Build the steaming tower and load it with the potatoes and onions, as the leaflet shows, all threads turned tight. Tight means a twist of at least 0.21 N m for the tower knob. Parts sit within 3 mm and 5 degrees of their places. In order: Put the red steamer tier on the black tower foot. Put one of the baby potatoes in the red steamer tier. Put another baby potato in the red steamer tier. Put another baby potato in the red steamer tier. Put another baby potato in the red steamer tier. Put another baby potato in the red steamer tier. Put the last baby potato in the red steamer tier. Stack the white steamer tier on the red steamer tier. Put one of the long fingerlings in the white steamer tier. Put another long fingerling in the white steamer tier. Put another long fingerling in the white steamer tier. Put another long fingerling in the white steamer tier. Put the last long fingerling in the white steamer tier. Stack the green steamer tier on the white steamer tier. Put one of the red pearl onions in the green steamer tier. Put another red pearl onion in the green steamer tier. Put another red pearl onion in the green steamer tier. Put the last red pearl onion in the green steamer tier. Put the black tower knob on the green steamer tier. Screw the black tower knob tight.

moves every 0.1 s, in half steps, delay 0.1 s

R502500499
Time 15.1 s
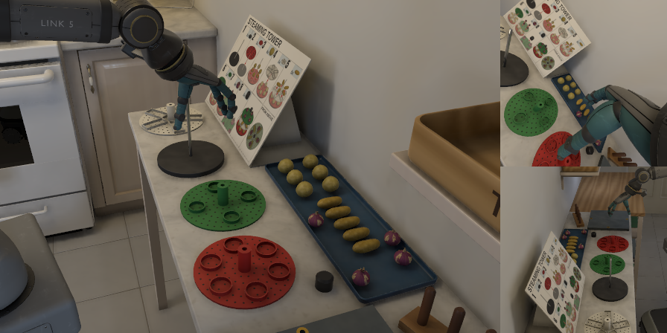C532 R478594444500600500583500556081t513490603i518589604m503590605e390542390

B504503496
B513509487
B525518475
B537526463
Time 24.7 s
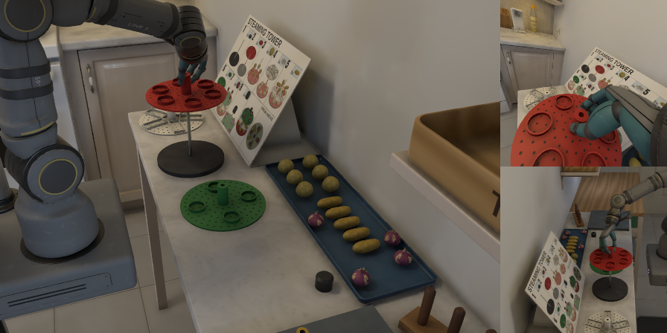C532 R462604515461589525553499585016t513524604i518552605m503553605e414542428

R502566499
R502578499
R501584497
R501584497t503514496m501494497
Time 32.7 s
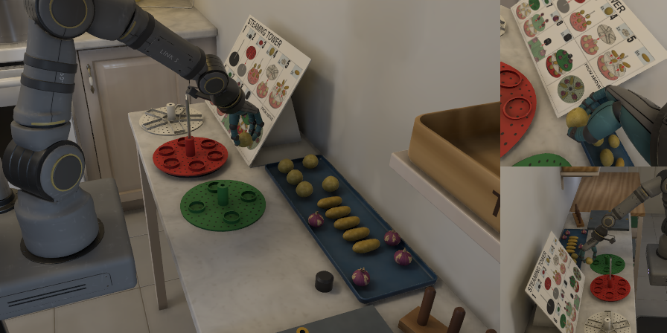C532 R494635502500600500572499569032t513516604i518561605m504559605e425546442

R404542561
R436558545
R468562525
R490554507
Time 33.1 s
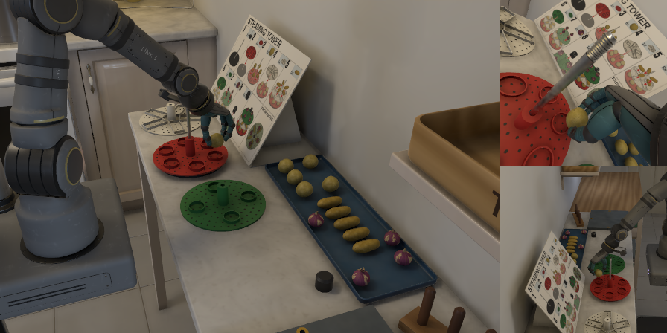C532 R479642511500600500572500569032t513516604i518561605m504559605e419546446

R498538501
R500520500
hold
hold
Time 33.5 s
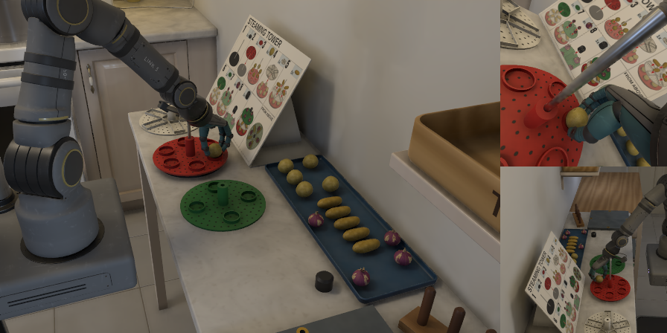C532 R478649512500600500572500569032t513516604i518561605m504559605e421548451

hold
R501500497t501506499i500496499
Rt500502500i500499500
Rt500499500i500501500m500501500
R502494499t500498500i500501500m500502500
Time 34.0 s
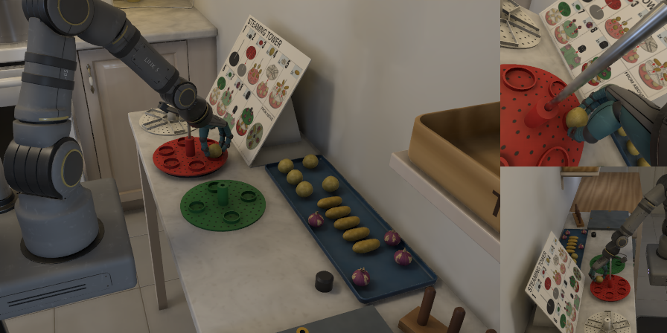C532 R478649512500600500572500569033t513515604i518562605m504559605e422548451

R504472499t500498500i500502500m500503500
R511446495500502500500t500498500i500502500m500503500
R536430482500504500500t500495500i500506500m500507500
R567430467500508500500t500492500i500509500m500510500
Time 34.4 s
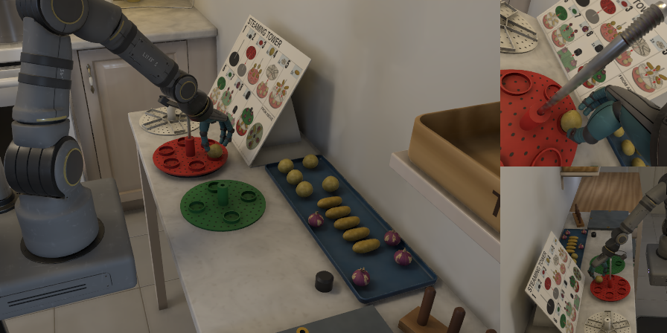C532 R479644512500600500572500569037t513513605i518564605m504563605e420547449

R596446451500512500500t500494500e520496483
R611464445500514500500e529504497
R618482440498514501500
R622494441500514500500
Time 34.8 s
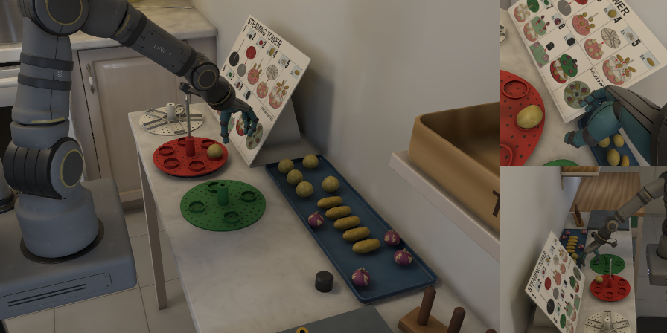C532 R494635504500600500577500564052t513507605i518572605m503572605e422546445

R621506439500514500500
R618516442500514500500
R609532445500514500500
R596546453500512500500
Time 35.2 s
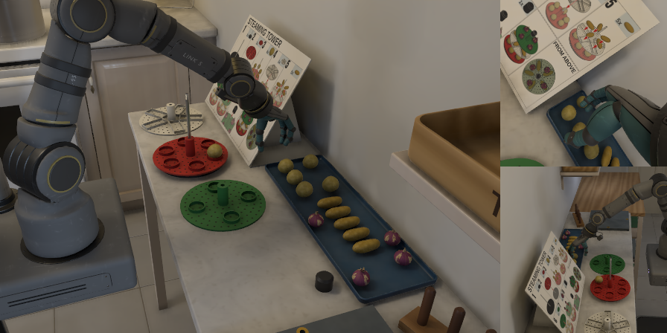C532 R515636494499600500582501557053t513507605i518572605m503572605e432549448

R567552467
R538546480501506497500
R514530491
hold
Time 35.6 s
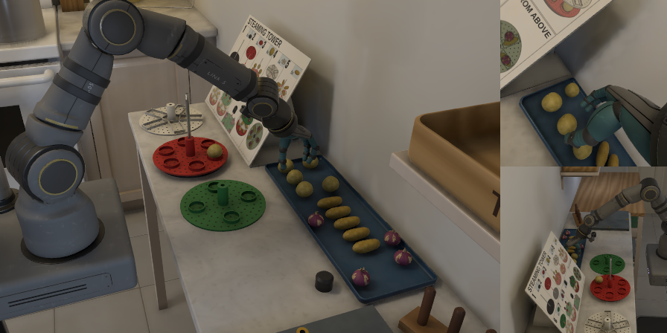C532 R526644488500600500585500553053t513507605i518572605m503572605e443555450

R502504499500500500500
hold
hold
R499516498t500503500i500497500m500497501
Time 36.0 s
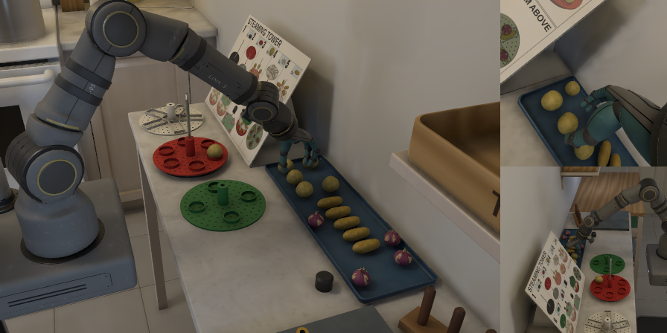C532 R526645488500600500585500553053t513507605i518572605m503572605e444556450

R499532498t500506500i500495500m500495501
R499542498m500495500
R499536498t500505500i500495500m500495500
R499524498t500504500i500495500m500495500
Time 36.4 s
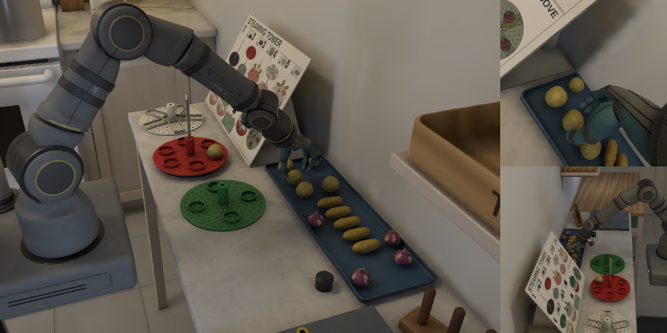C532 R526650488500600500585500553044t513512605i518568605m504567605e446557449

Rt500504500i500495500m500495500
Rt500504500i500495500m500495500
R502500499t500504500i500494500m500495500
Rt500499500i500499500m500495500
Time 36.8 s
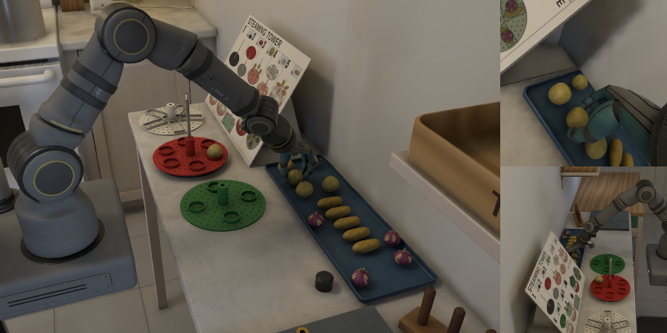C532 R526653488500600500585500553035t513515605i518563606m504562605e448558449

R502498499m500495500
R499494498t500503499i500497499m500499499
R499488498t500509499i499494499
R500468500t500508499i499495499
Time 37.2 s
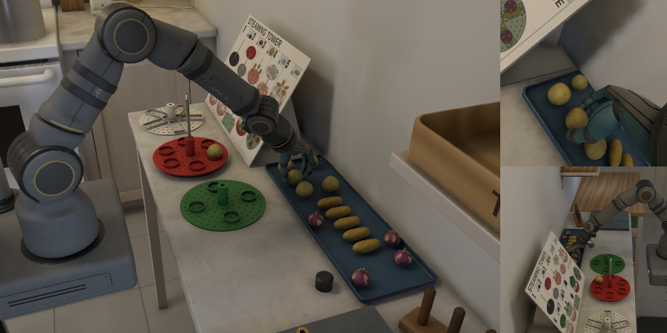C532 R526652488500600500585500553034t513514605i518561605m504559605e448558449

R499446503i500496500
R494414514m500498500
R485392526
R473380542
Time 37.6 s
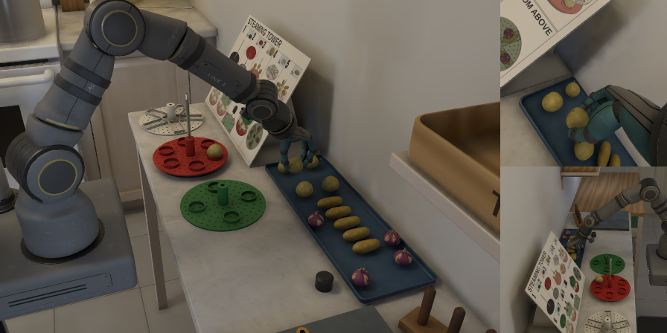C532 R526642489500600500585500553033t512515604i518561606m504560605e443555450

R464382553
R453390563i499495499
R442398568
R432406571e442484501
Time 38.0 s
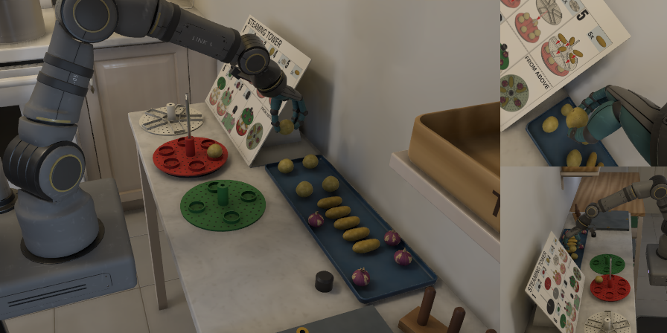C532 R519622499500600500585500553033t512515604i518561606m503560605e432551451

R423412570t501507499
R413420569
R404426563
R394436558
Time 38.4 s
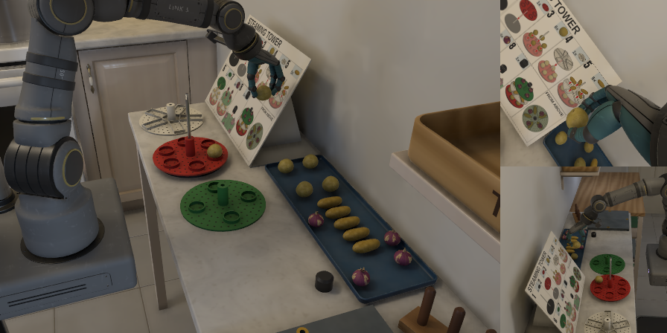C532 R505607511500600500585500553033t513515604i518561606m503560605e423548450

R388446550
R378460540t501508499i500494499
R372474532
R369494518
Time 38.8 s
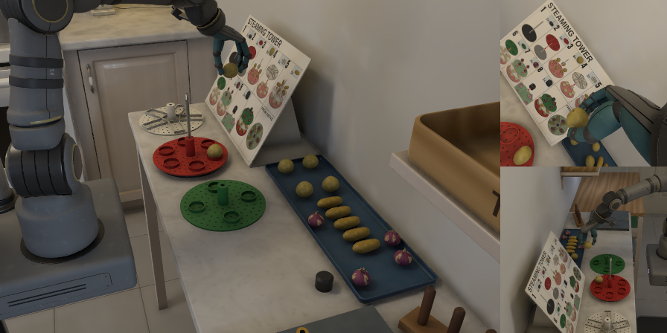C532 R485598520500600500585500553033t513515604i518561606m503560605e416545444

R370516507
R377544496
R388566489
R407590485
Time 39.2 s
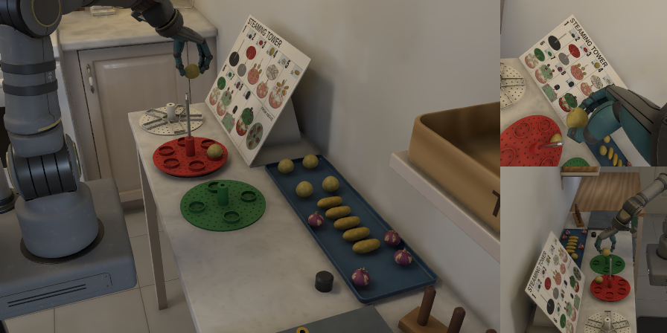C532 R463602522500600500585500553033t513515604i518561606m503560605e416543433

R423606482
R444620482
R457626484
R473630487
